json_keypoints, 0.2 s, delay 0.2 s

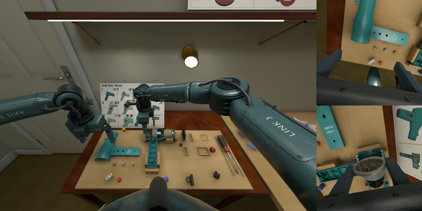R 501 67 851, 0 -1 -100, 100 0 0, 66. L 371 249 915, 1 -1 -100, 0 -100 1, 110. Base. Head 0 38. Camera 116 0 1291, 79 0 -61, 0 -100 0
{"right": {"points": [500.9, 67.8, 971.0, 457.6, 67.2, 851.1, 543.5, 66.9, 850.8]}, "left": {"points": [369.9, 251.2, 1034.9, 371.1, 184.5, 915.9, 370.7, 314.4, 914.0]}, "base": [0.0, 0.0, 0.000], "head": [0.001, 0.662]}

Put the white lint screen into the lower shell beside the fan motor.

{"right": {"points": [502.0, 67.3, 943.0, 463.5, 67.7, 823.1, 539.5, 66.8, 822.8]}, "left": {"points": [370.1, 251.2, 1034.9, 371.2, 184.4, 915.9, 370.6, 314.4, 914.0]}}
